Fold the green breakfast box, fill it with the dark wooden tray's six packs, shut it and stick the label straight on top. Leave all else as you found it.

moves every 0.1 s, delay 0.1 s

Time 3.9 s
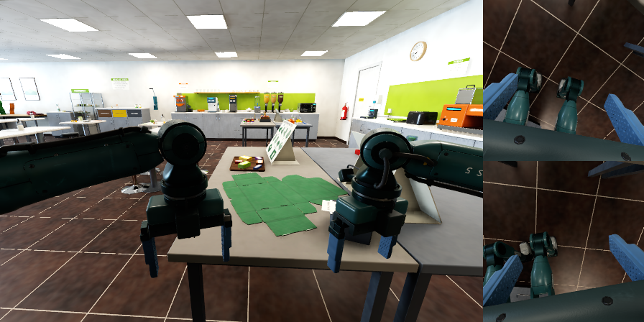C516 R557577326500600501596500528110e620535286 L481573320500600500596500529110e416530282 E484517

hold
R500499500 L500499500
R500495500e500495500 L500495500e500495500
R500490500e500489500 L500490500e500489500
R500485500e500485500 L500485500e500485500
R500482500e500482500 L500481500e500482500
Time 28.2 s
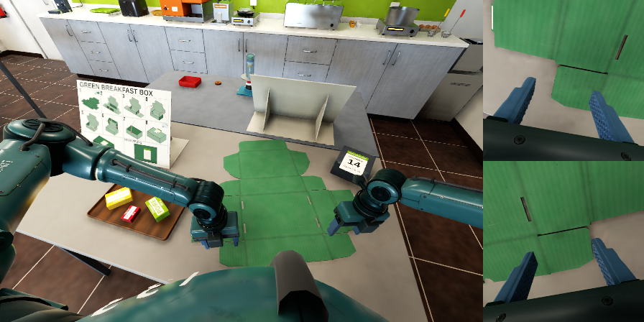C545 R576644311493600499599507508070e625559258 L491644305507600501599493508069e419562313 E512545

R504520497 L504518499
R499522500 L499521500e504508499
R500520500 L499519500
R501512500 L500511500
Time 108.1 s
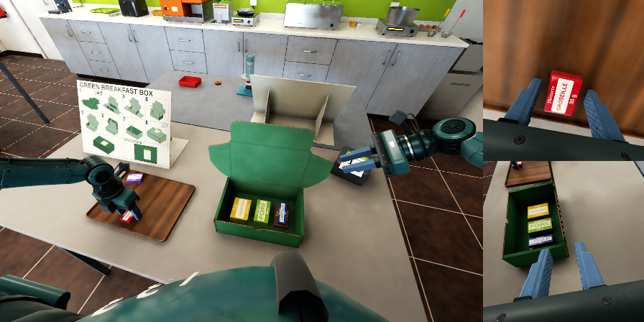C545 R569601340422560518521497598030e625557257 L411652333500600501596500473056e380548283 E512545

hold
L500499500500500500495
hold
L500500500500500500495
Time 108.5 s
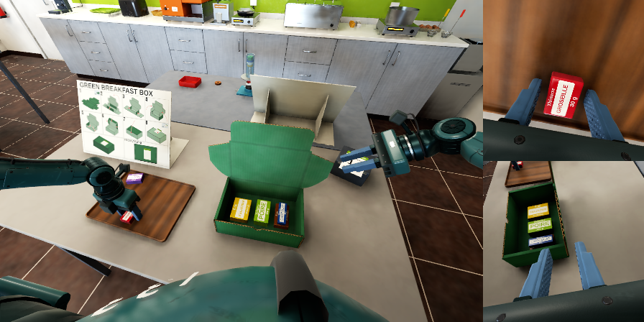C545 R569601340422560518521497598030e625557257 L411652333500600501596500474051e380548283 E512545

hold
L500500500500500500495
hold
L500500500500500500495
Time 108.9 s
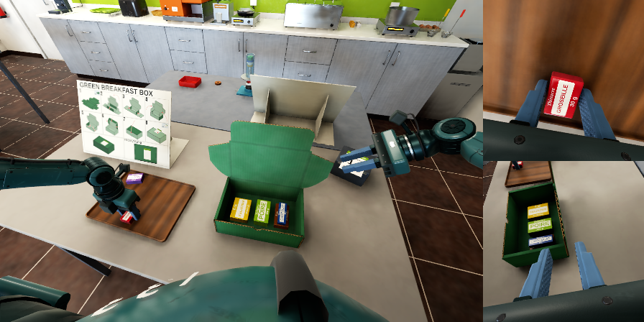C545 R569601340422560518521497598030e625557257 L411652333500600501596500474041e380548283 E512545

hold
L500500500500500500495
hold
L500500500500500500495
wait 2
L508478501
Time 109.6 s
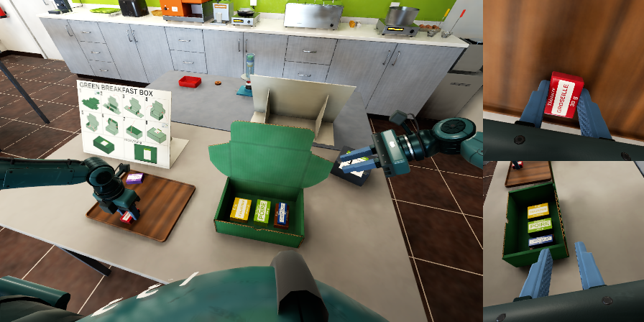C545 R569601340422560518521497598030e625557257 L411652333500600501596500474036e380548283 E512545

L519458501
L536463502500499500500
L552479502
L559487503500499500500
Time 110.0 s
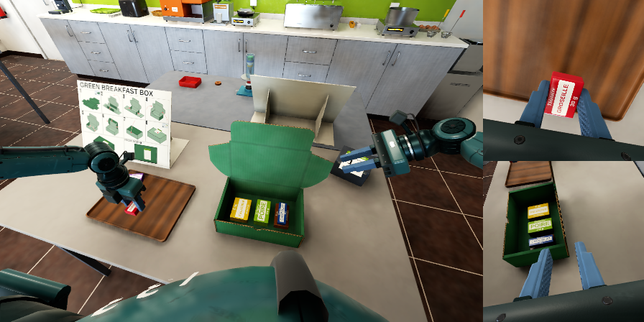C545 R569601341422560518521497598030e625557257 L426638334500600501597501475036e381546285 E512545

L560489503500499500500e525498535
L560489503500499500500e530497537
L559489503500499500500e532496535
L560489503499499499500
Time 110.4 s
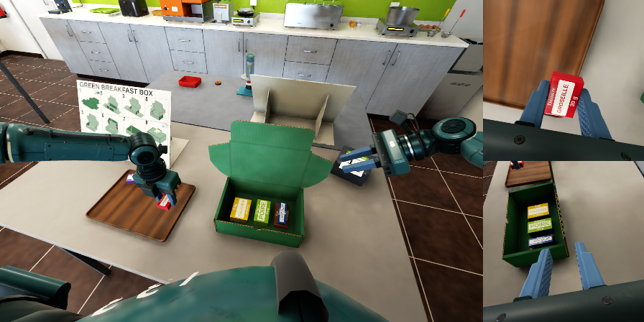C545 R569601340422560518521497598030e625557257 L452633335499600501597501476036e393545300 E512545

L559489503500498499500
L559489503
L559489504500499500500e545498527
L559489504e548498524
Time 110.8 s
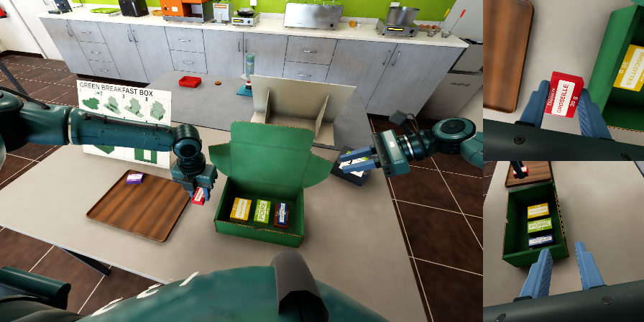C545 R569601340422560518521497598030e625557257 L478628336500600501598501478036e412545313 E512545

L558491503500499500500e550501520
L552504503e547506515
L542520503
L523539502
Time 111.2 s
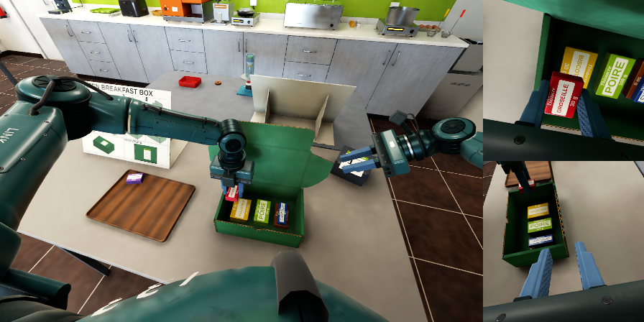C545 R569601340422560518521497598030e625557257 L501630337499600500598501479036e432547320 E512545

L507551501
L499541500
L498523500501500500510
L498509501501500500509
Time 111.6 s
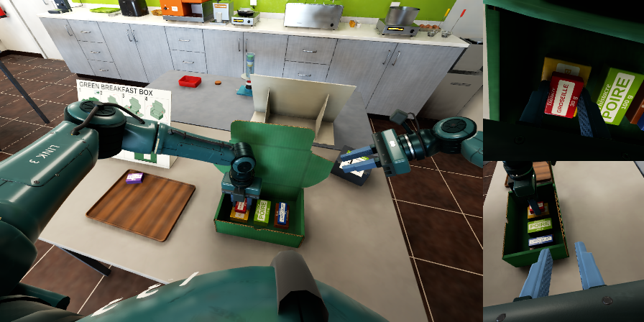C545 R569601340422560518521497598030e625557257 L503646337499600501598501480036e438557319 E512545

L499503500
hold
hold
hold
L500485499e498488502
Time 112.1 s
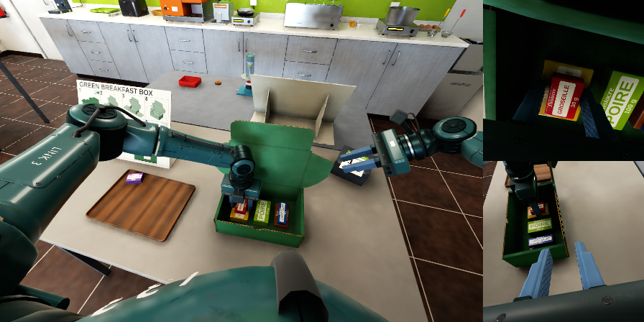C545 R569601340422560518521497598030e625557257 L503646338500600501598500480044e437558319 E512545

L500468499e495478503
L500461501500499500500
L496463500500501500500
L477472503500508500500
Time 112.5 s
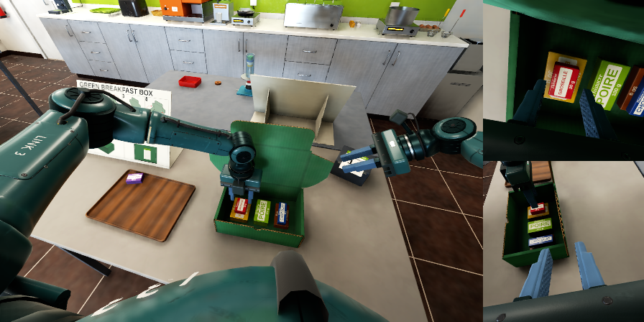C545 R569601340422560518521497598030e625557257 L502632337500600502598500479045e434549320 E512545

L456484506499514500500
L443495507499519500500e453490486
L439502508500521500503e453492482
L438505511500521501500
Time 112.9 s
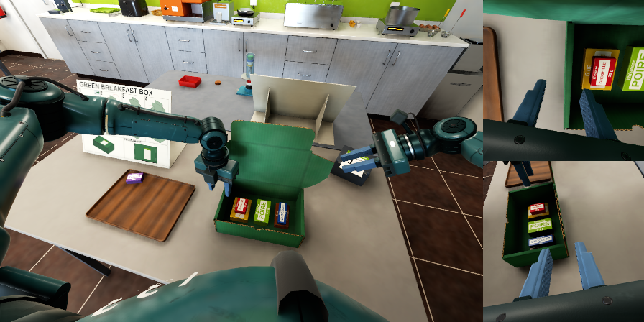C545 R569601340422560518521497598030e625557257 L480627341500600501589500454047e414544314 E512545

L438505515500521501500
L439505519500522501500
L440505522500522500500e474500481
L440504524500522500500e479497484
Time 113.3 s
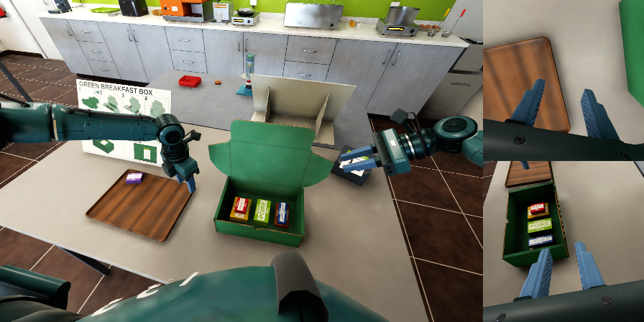C545 R569601340422560518521497598030e625557257 L453630349500600501570500428048e398545304 E512545

L440504525501522501500
L440504525501522501500
L441504525500521501500
L440505525500522501500
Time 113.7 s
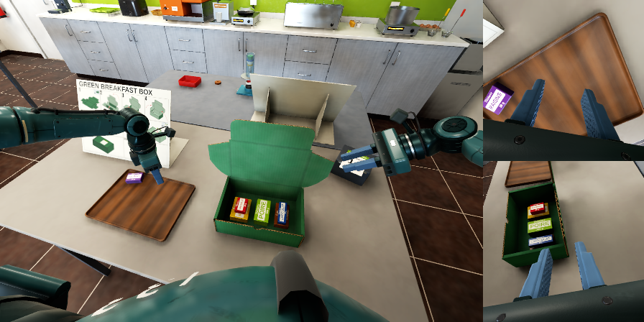C545 R569600340422560518521497598030e625557257 L426631360500600501543501410048e392545299 E512545

L441504525500522501503
L440504524501522501500e504507504
L445504523501520501500e510507509
L466502514501513501500
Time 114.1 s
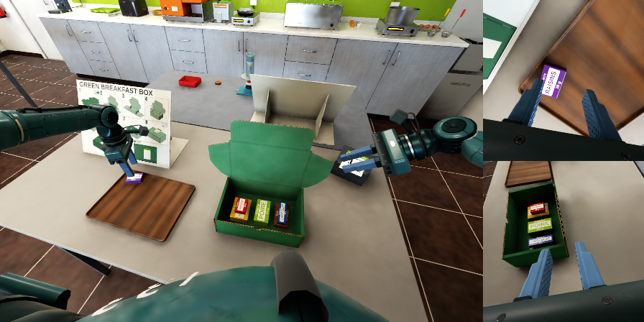C545 R569601341422560518521497598030e625557257 L401634370501600501513501401051e394549300 E512545

L489501505
hold
hold
hold
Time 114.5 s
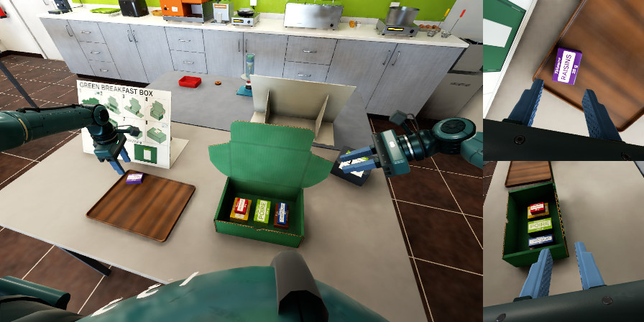C545 R569601340422560518521497598030e625557257 L398634371500600501509501400051e395550301 E512545

hold
L502514499500499500500
L503527498500498500500
L502534499
L500532500500499500500
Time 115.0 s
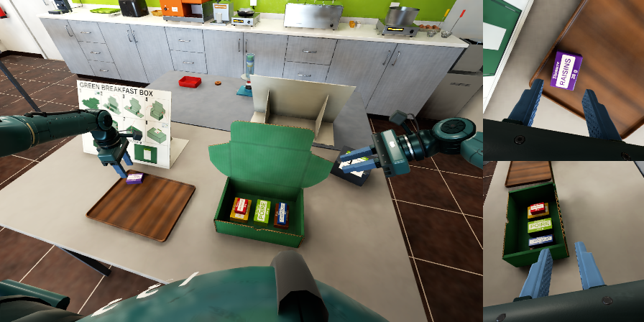C545 R569601340422560518521497598030e625557257 L399642371500600501510501401051e398555302 E512545

L500524499
L500516500
L500508501
hold
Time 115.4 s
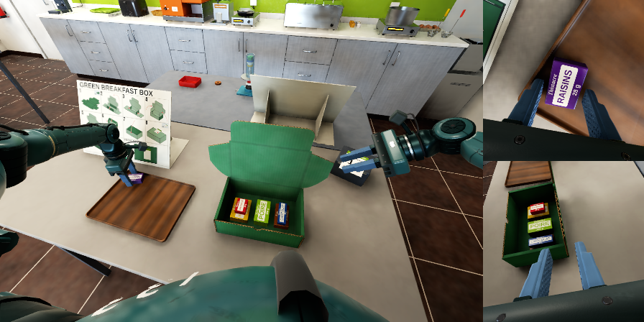C545 R569601340422560518521497598030e625557257 L399651371500600501511501401051e401560304 E512545

hold
L500499500500500500495
hold
L500500500500500500495
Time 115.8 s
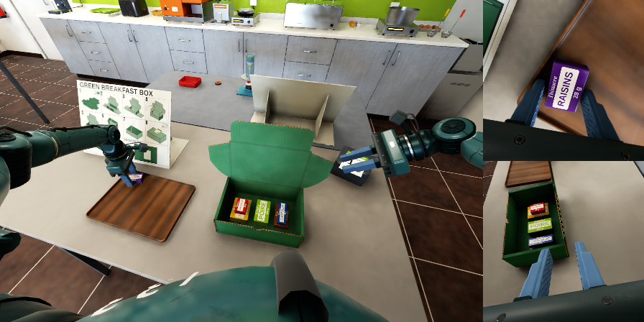C545 R569601340422560518521497598030e625557257 L399651371500600501511501401046e401560304 E512545

hold
L500500499500500500495
hold
L500500500500500501495
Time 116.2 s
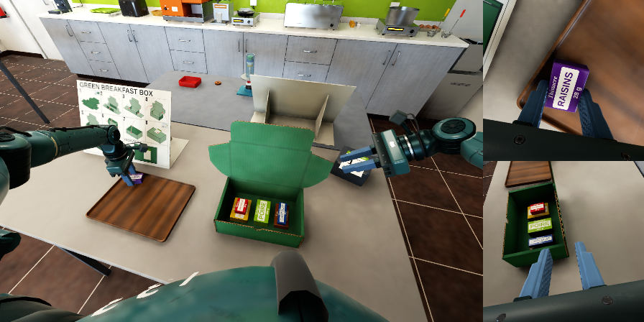C545 R569601340422560518521497598030e625557257 L399652371500600501511501401038e401560304 E512545

hold
L500500500500500500495
hold
hold
L507478497500498500500
